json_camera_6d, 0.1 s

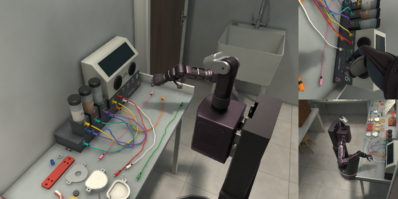R 37 -84 1483, -26 23 94, -93 18 -31, 10, tips 13 24 104, 13 55 105, 5 37 62, -8 33 56, -18 33 50. Base. Camera 1012, 0 -79 -62
{"arm": {"position": [0.037, -0.084, 1.483], "rotation": [0.240, 0.955, -0.172, -0.934, 0.179, -0.309], "gripper": 0.010, "thumb": [0.013, 0.024, 0.104], "index": [0.013, 0.055, 0.105], "middle": [0.005, 0.037, 0.062], "ring": [-0.008, 0.033, 0.056], "little": [-0.018, 0.033, 0.050]}, "base": [0.000, 0.000, 0.000]}

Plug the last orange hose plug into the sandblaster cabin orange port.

{"arm": {"position": [0.056, -0.081, 1.505], "rotation": [0.128, 0.973, -0.191, -0.980, 0.095, -0.173], "gripper": 0.009, "thumb": [0.013, 0.024, 0.104], "index": [0.012, 0.055, 0.105], "middle": [0.005, 0.037, 0.062], "ring": [-0.008, 0.033, 0.056], "little": [-0.017, 0.034, 0.049]}, "base": [0.000, 0.000, 0.000]}
